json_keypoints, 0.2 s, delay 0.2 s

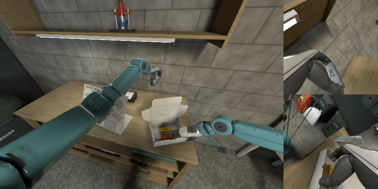R 429 -151 152, 21 0 -98, -1 100 0, 67, tips 16 6 124, 21 87 125, 4 88 125. L 717 36 352, 30 -16 -94, -83 44 -34, 76, tips 14 2 125, 21 -89 126, 4 -90 125. Base. Head 11 37. Camera 113 17 674, 78 16 -61, 20 -98 0
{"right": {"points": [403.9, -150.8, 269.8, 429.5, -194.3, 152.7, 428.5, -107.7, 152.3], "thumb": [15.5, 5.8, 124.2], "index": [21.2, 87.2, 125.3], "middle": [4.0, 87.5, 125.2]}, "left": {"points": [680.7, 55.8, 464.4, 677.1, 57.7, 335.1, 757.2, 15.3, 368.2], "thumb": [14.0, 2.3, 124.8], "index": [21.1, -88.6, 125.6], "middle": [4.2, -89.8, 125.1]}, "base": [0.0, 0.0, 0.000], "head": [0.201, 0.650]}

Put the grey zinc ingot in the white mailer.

{"right": {"points": [404.3, -150.9, 269.6, 430.0, -194.4, 152.4, 429.0, -107.9, 152.0], "thumb": [15.6, 5.4, 124.2], "index": [21.2, 87.4, 125.3], "middle": [4.0, 87.3, 125.1]}, "left": {"points": [681.1, 55.6, 465.4, 683.6, 54.7, 338.6, 751.4, 18.8, 366.5], "thumb": [15.7, -28.8, 124.8], "index": [21.0, -68.1, 124.3], "middle": [4.3, -80.3, 124.0]}, "base": [39.2, -98.1, 0.141], "head": [0.200, 0.652]}
